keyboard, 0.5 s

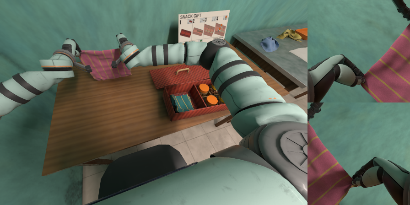R -149 314 522, -20 72 66, -31 -69 66, 0, tips 12 33 106, 17 44 106, 3 42 106. L -344 312 462, -20 72 67, 11 69 -71, 0, tips 11 -32 105, 14 -42 105, 3 -41 105. Base. Head -17 52. Camera 543, 4 86 51, 100 -4 0

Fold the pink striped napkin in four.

R> d10 f32 s34 i2 L> d10 f32 s34 i2 j1
